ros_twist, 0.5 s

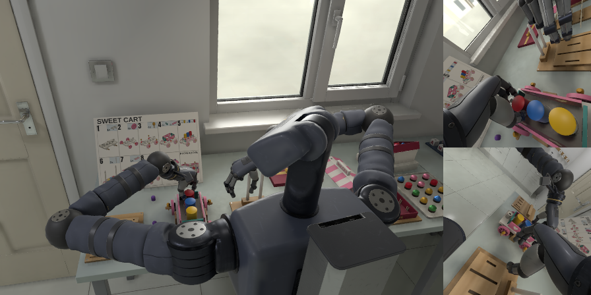R 400 -19 162, 0 1 -100, 8 100 1, 49, tips 14 15 124, 24 79 126, 6 79 126, -10 40 66, -21 39 60. L 501 143 109, 3 -5 -100, -61 79 -5, 18, tips 15 -24 124, 16 -69 125, 6 -45 63, -10 -43 56, -22 -42 51. Base. Camera -391 323 868, 81 -27 -53, -30 -95 2

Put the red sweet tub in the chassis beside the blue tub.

right_twist: {linear: {x: 0.000, y: 0.000, z: 0.000}, angular: {x: 0.00, y: 0.00, z: 0.00}}
right_gripper: {position: 0.035}
right_thumb: {thumb_x: 0.001, thumb_y: 0.014, thumb_z: 0.000}
right_index: {index_x: 0.000, index_y: -0.018, index_z: 0.000}
right_middle: {middle_x: 0.000, middle_y: -0.017, middle_z: -0.001}
right_ring: {ring_x: 0.000, ring_y: 0.000, ring_z: 0.000}
right_little: {little_x: 0.000, little_y: 0.000, little_z: 0.000}
left_twist: {linear: {x: -0.002, y: -0.001, z: 0.000}, angular: {x: 0.00, y: 0.00, z: 0.01}}
left_gripper: {position: 0.021}
left_thumb: {thumb_x: -0.003, thumb_y: 0.033, thumb_z: 0.006}
left_index: {index_x: -0.004, index_y: -0.032, index_z: 0.006}
left_middle: {middle_x: 0.000, middle_y: 0.000, middle_z: 0.000}
left_ring: {ring_x: 0.000, ring_y: 0.000, ring_z: 0.000}
left_little: {little_x: 0.000, little_y: 0.000, little_z: 0.000}
cmd_vel: {linear: {x: 0.000, y: 0.000}, angular: {z: 0.000}}
